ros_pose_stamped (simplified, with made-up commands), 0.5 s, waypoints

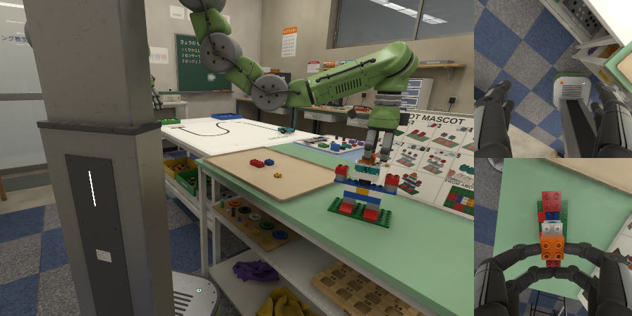R 95 -692 163, -1 0 -100, 94 -33 -1, 25, tips 19 -21 130, 18 20 131, -18 7 126, -18 -6 126. L 397 230 242, 0 0 -100, 0 -100 0, 126, tips 18 74 147, 18 -74 147, -18 -74 147, -18 74 147. Base. Camera -630 -495 369, 92 25 -30, 27 -96 1
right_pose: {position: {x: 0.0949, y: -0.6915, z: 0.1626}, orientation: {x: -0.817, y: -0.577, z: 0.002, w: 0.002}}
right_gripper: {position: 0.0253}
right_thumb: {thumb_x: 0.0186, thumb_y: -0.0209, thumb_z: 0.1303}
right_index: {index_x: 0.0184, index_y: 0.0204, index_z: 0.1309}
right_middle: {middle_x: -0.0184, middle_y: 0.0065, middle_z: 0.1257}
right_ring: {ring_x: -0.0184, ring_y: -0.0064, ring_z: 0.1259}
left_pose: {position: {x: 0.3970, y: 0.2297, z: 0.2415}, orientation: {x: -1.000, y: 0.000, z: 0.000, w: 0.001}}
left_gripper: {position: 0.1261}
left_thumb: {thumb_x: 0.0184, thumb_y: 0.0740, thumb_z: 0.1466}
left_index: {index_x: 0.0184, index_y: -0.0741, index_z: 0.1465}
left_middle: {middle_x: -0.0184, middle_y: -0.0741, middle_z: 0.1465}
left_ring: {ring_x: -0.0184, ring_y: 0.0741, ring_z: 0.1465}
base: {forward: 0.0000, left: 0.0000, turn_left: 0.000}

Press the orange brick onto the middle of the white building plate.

right_pose: {position: {x: 0.0958, y: -0.6916, z: 0.1566}, orientation: {x: -0.817, y: -0.577, z: 0.003, w: 0.002}}
right_gripper: {position: 0.0107}
right_thumb: {thumb_x: 0.0184, thumb_y: -0.0053, thumb_z: 0.1225}
right_index: {index_x: 0.0184, index_y: -0.0048, index_z: 0.1159}
right_middle: {middle_x: -0.0184, middle_y: -0.0032, middle_z: 0.1197}
right_ring: {ring_x: -0.0184, ring_y: 0.0033, ring_z: 0.1199}
left_pose: {position: {x: 0.3966, y: 0.2292, z: 0.2418}, orientation: {x: -1.000, y: 0.000, z: 0.000, w: 0.000}}
